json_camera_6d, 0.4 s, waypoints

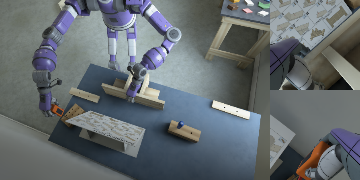R -455 114 1004, 11 46 88, -21 88 -44, 35, tips 18 24 124, 22 74 126, 2 74 126, -12 60 120. L -20 38 1198, 8 41 91, 49 -81 32, 44, tips 15 -18 125, 21 -76 125, 4 -76 126, -13 -77 121. Base. Camera 1194, -8 -41 -91
{"right": {"position": [-0.455, 0.114, 1.004], "rotation": [0.973, 0.135, -0.189, -0.206, 0.876, -0.436], "gripper": 0.035, "thumb": [0.018, 0.024, 0.124], "index": [0.022, 0.074, 0.126], "middle": [0.002, 0.074, 0.126], "ring": [-0.012, 0.060, 0.120]}, "left": {"position": [-0.020, 0.038, 1.198], "rotation": [-0.867, -0.424, 0.263, 0.493, -0.809, 0.320], "gripper": 0.044, "thumb": [0.015, -0.018, 0.125], "index": [0.021, -0.076, 0.125], "middle": [0.004, -0.076, 0.126], "ring": [-0.013, -0.077, 0.121]}, "base": [0.000, 0.000, 0.000]}

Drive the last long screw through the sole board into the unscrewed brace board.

{"right": {"position": [-0.455, 0.113, 1.003], "rotation": [0.973, 0.135, -0.189, -0.206, 0.876, -0.436], "gripper": 0.020, "thumb": [0.022, 0.073, 0.098], "index": [0.020, 0.037, 0.111], "middle": [0.004, 0.051, 0.118], "ring": [-0.012, 0.066, 0.121]}, "left": {"position": [-0.019, 0.040, 1.202], "rotation": [-0.867, -0.422, 0.265, 0.492, -0.809, 0.322], "gripper": 0.044, "thumb": [0.015, -0.017, 0.125], "index": [0.021, -0.076, 0.125], "middle": [0.004, -0.076, 0.126], "ring": [-0.013, -0.077, 0.121]}, "base": [0.000, 0.000, 0.000]}
